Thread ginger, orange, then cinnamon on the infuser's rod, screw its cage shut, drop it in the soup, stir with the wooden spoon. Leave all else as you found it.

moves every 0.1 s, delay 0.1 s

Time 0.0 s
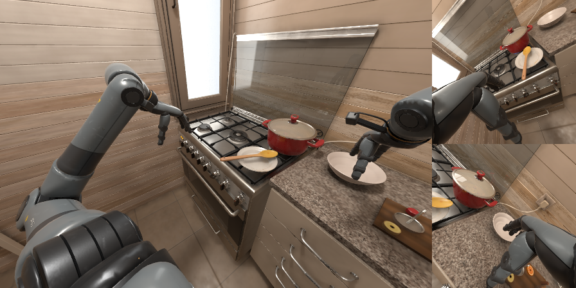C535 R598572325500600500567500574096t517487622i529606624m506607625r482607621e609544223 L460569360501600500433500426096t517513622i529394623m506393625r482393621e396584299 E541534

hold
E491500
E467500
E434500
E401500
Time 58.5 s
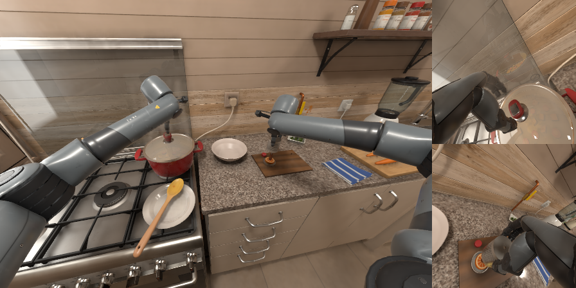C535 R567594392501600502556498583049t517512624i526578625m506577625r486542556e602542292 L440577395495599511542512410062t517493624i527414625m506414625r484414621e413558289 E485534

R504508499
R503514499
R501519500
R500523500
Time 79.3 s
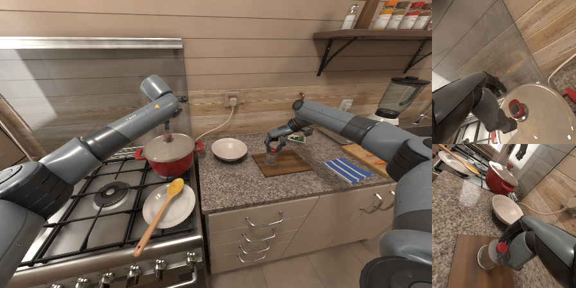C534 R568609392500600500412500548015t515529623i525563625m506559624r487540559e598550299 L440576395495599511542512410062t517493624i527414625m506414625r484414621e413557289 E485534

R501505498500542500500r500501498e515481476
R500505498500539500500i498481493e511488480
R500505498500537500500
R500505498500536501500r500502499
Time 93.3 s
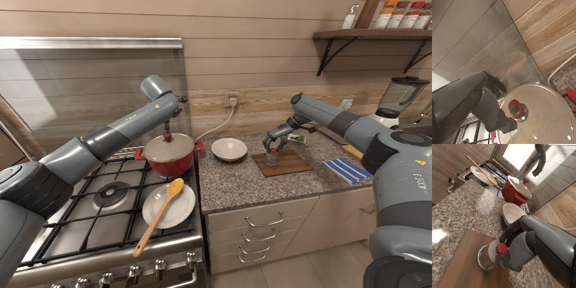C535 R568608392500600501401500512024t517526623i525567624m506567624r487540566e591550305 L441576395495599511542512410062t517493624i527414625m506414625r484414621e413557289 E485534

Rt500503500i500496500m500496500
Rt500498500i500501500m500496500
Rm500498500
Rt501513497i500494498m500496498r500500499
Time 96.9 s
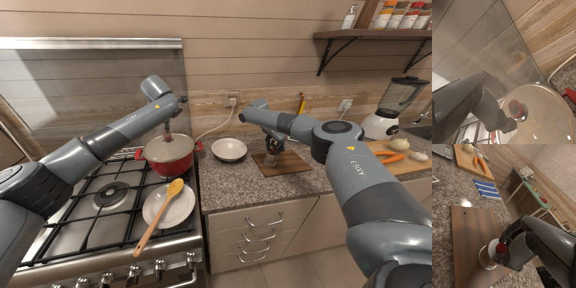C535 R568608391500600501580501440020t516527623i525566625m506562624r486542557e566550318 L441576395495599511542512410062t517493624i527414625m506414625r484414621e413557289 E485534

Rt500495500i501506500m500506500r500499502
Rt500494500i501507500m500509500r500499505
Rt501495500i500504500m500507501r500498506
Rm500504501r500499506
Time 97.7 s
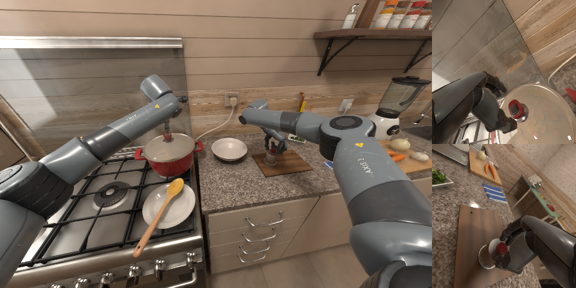C535 R568608392500600501591500459035t517521623i526573625m506572625r487540566e569547317 L441577394495599510542512410062t517493624i527414625m506414625r484414621e413557288 E485534

R502500498500448500500
R500500499500447500500
R500501500500447500500
R500500500500447501500
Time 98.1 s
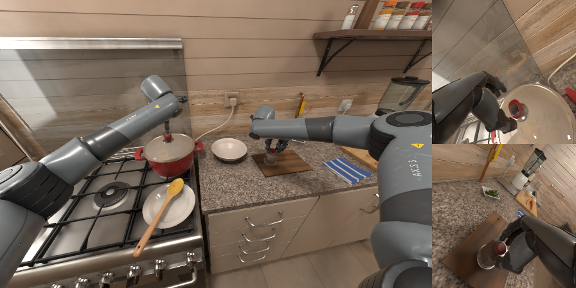C535 R568608391500600500593500535035t517521623i526573625m506572625r487540566e587540306 L441576395495599511542512410062t517493624i527414625m506414625r484414621e413557289 E485534

R500500500500447501500
R501499500501447501500
R501500500501447501500
R501499501501452501500
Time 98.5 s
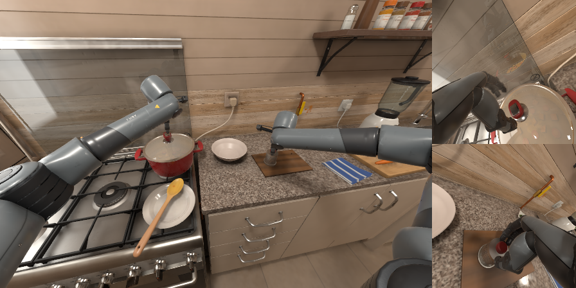C535 R568609391500600500538500592035t517521623i526573625m506572625r487540566e601539292 L440576395495599511542512410062t517493624i527414625m506414625r484414621e413557289 E485534

R501499502501460501500
R501500502500463501500
R501499502500464501500
R501499502500466500500e495497506
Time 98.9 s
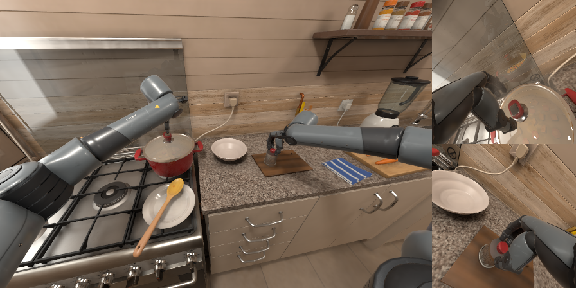C535 R569609391500600500477500597035t517521623i526573625m506572625r487540566e605539286 L441576395495599511542512410062t517493624i527414625m506414625r484414621e413557289 E485534

R501499501500465500500
R500498501500463500500e493512515
R499499501500461500500e491520520
R499501501500457500500
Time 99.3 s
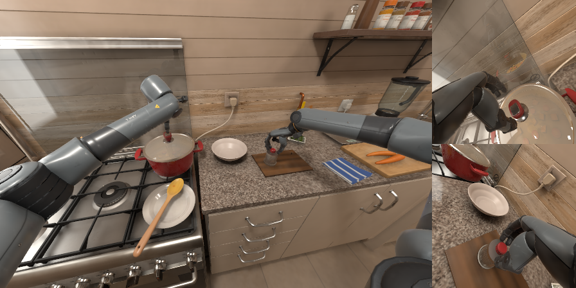C535 R569608392501600501430500571035t517521623i526573625m506572625r487540566e603540290 L441576395495599511542512410062t517493624i527414625m506414625r484414621e413557289 E485534

R499500501500452500500
R499500500499454500500
R499501499499472500500
R499501499499491500500
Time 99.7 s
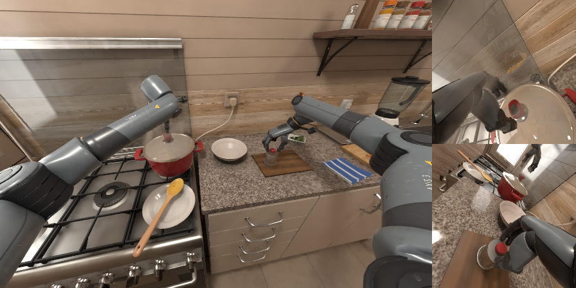C535 R568608392499600501401499515035t517521623i526573625m506572625r487540566e593549303 L440577395495599511542512410062t517493624i527414625m506414625r484414621e413557289 E485534

hold
hold
hold
hold
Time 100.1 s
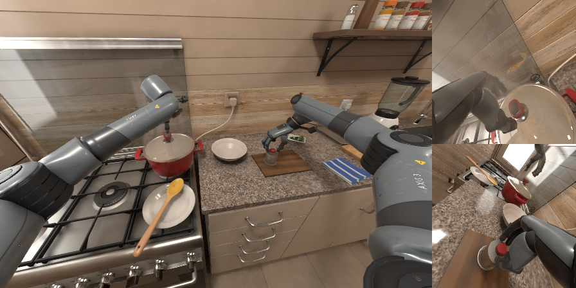C534 R568608392499600501401499512035t517521623i526573625m506572625r487540566e590551306 L440576395495599511542512410062t517493624i527414625m506414625r484414621e412557289 E485534

R500500500
hold
hold
R500501499i500499500m500499500
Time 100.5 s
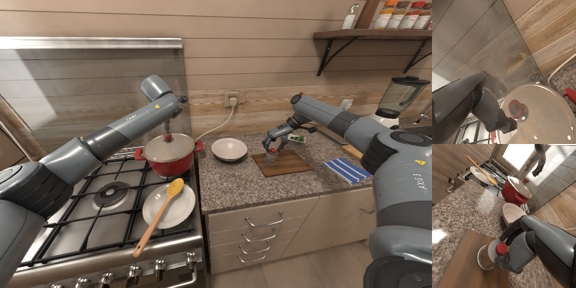C535 R568608392499600501401499512035t517521623i526573625m506572625r487540566e590551306 L441576395495599511542512410062t517493624i527414625m506414625r484414621e413557289 E485534

R500501500t500504500i500495500m500495500
hold
Ri500495500m500495500
Rt500503501i500495500m500495500
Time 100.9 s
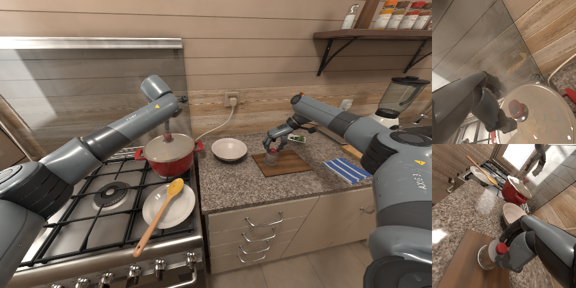C535 R568609392500600501401499512027t517524623i525568625m506568625r487540566e590551306 L441576395495599511542512410062t517493624i527414625m506414625r484414621e413557289 E485534

Rt500503501i500495500m500495500
Rt500504500i500495500m500495500
Rt500505500i500499500m500495500
Rt500501500m500497500
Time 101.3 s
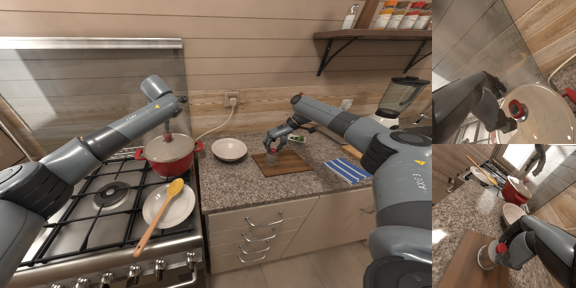C535 R568608392499600501401499512020t517526624i525564625m506562625r487540566e590551306 L441576395495599511542512410062t517493624i527414625m506414625r484414621e413557289 E485534

Rt501510497i499494498m500496498r500500499
Rt502522493i499487496m500491495r500500497
Rt502524492i499487496m500490495
Ri499486496r500500497
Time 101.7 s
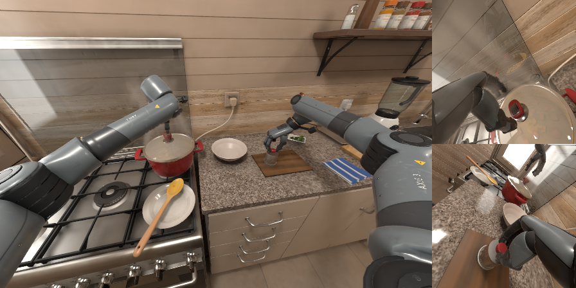C535 R568609392500600501401499512017t516528623i525564625m506560624r487540564e590551306 L441576395495599511542512410062t517493624i527414625m506414625r484414621e413557289 E485534

R500501499r500500497
R500504499t504522493r500500497
R500505500500516500500t504523492r500500497
R501505500499538499500t505527491i499485495m500489495r500500497
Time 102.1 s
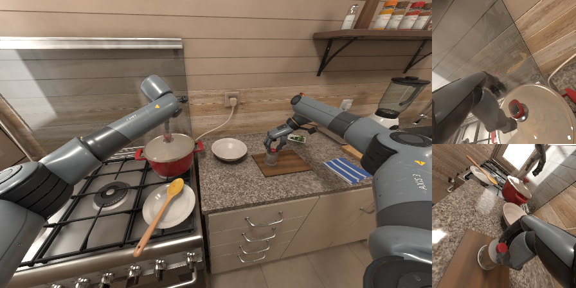C535 R568609392499600501401499515016t516529623i525563625m506560624r487540561e591551306 L441576395495599511542512410062t517493624i527414625m506414625r484414621e413557289 E485534

R501505498499546500500t505530489i499483494m500489495
R501505498500544500500t505532487i499482493m500488494r500501498e522478470
R501505498500541500500
R501505498500538500500r500501499
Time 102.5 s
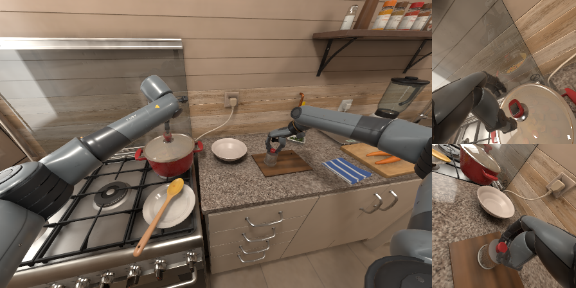C534 R569609393501600500430500572015t515530623i525563625m506559623r487541558e602544293 L441576395495599511542512410062t517493624i527414625m506414625r484414621e413557289 E485534

R500505499500536500500r500501499
R500505499500536501500
R499505498500536501500
R499505499500537500500
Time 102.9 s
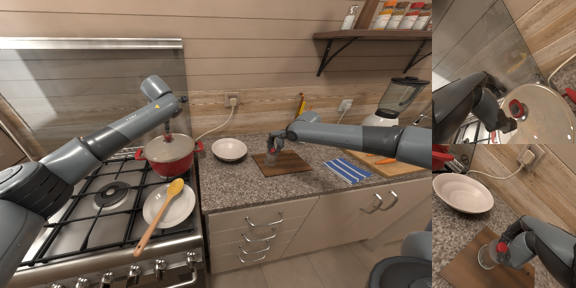C534 R569609392500600500478500598015t515530623i525563625m506559623r487542557e606540287 L441576395495599511542512410062t517493624i527414625m506414625r484414621e413557289 E485534

R499505499500540500500t507530488r500501500
R499505499500547500500
R499505499499551500500e483502524
R499504500499554500500
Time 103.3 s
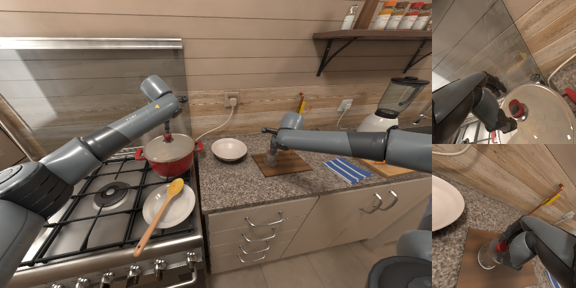C534 R569609392499600501541500591015t517530623i525564625m506559623r486543557e604541289 L440576395495599511542512410062t517493624i527414625m506414625r484414621e413557289 E485534

R499504500499554499500
R499504500499554499500
R499504500499554499500e460506535
R499504501499554499500e456505532
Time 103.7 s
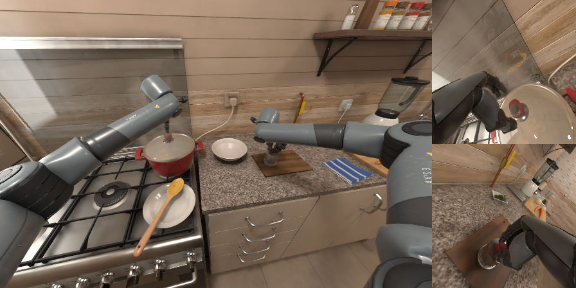C534 R569609392499600501594501533015t517529623i525564625m506559623r486543557e593544303 L441576395495599511542512410062t517493624i527414625m506414625r484414621e413557289 E485534

R499503501499554499500i498481493m500490496
R499503501499552500500
R499503500499548500500
R499501499499530500500
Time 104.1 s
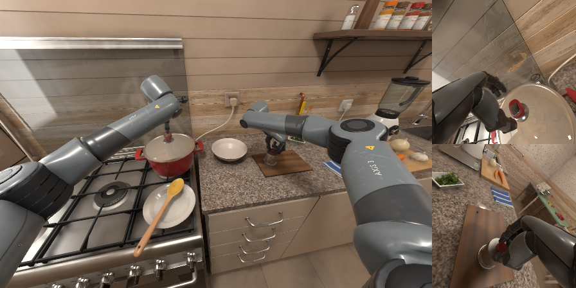C535 R568609392500600501590501456015t517529623i525564625m506559624r486543557e574548315 L441577395495599511542512410062t517493624i527414625m506414625r484414621e413557289 E485534

R500498499499511500500t503524491i499485495m500492496
R500498499t501508498i500495499m500497499
Rt500499500i500501500m500501500
Rt500499500i500501500m500501500
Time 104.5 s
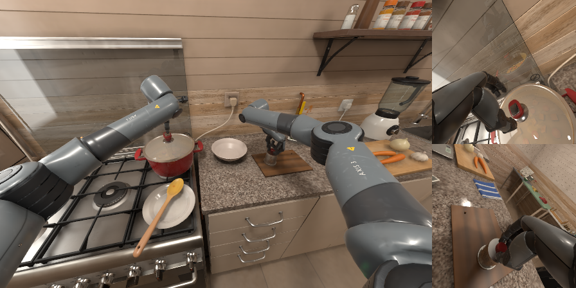C535 R568609391500600500580500440017t517528623i525564625m506559624r486543557e566551318 L440577395495599511542512410062t517493624i527414625m506414625r484414621e412557289 E485534

Rt500499500i500502500m500502500
Rt500499500i500502500
R500499500t500495500i500505500m500507500r500499501
Rt500493500i501507500m500512500r500499505
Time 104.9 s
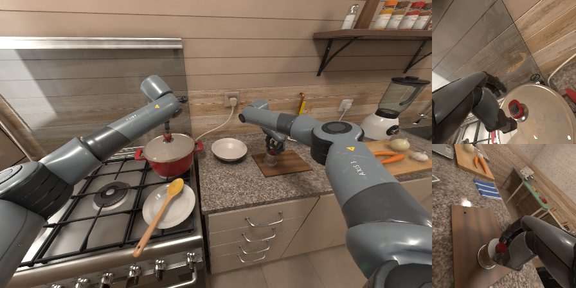C535 R568609391500600500580500441022t517526624i525567625m506562624r486543557e566551318 L441577395495599511542512410062t517493624i527414625m506414625r484414621e413557289 E485534

Rt500495500i500505500r500498506
Rt500498500m500505500r500498506
Rr500499505
hold
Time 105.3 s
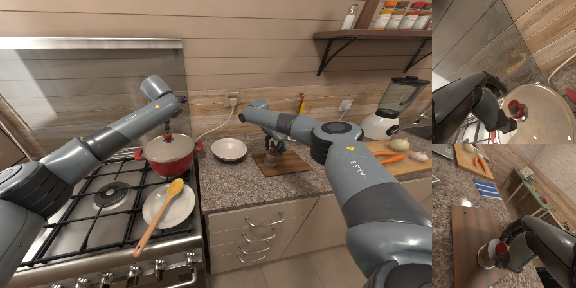C535 R568609391500600500580500441036t517521624i526573625m506573624r487540564e566551318 L441577395495599511542512410062t517493624i527414625m506414625r484414621e413557289 E485534

R500500500500497500500r500500502e502495498
R500500500500480500500e518484491
R501499499500462500500
R502500498500452500500e542480478
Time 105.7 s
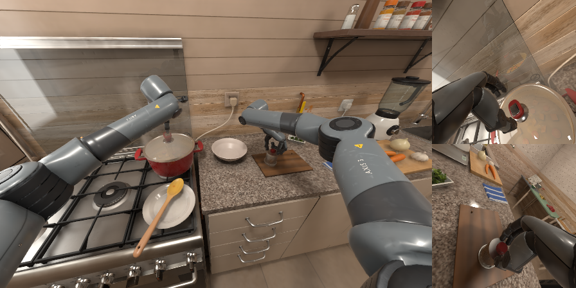C535 R568609391500600500591500459036t517521624i526573625m506573624r487540566e570548317 L441577394495599511542512410062t517493624i527414625m506414625r484414621e413557288 E485534

R502500498501448500500
R501500498500447501500
R500500500500446501500
R500500500501447500500
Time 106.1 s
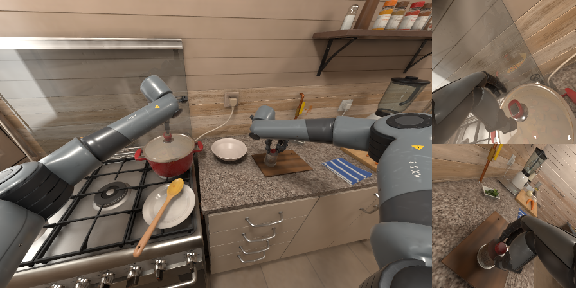C535 R568609391500600500593500535036t517521624i526573625m506573624r487540566e588541306 L441577395495599511542512410062t517493624i527414625m506414625r484414621e413557289 E485534

R500500500501447500500
R501499500500447501500
R501500501500447501500
R501499502501452501500
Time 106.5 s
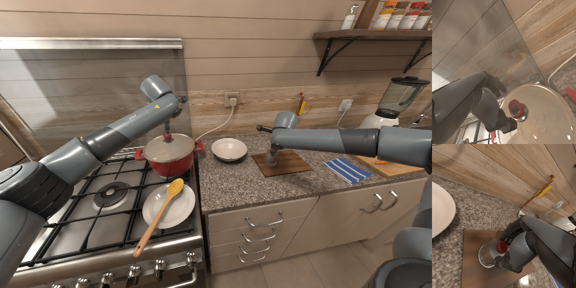C535 R568609391500600499538500592036t517521624i526573625m506573624r487540566e601540292 L440577395495599511542512410062t517493624i527414625m506414625r484414621e413557289 E485534

R501499502501458501500
R502500501500462501500
R501499501500464501500
R501499502500465501500i500500499e495497506
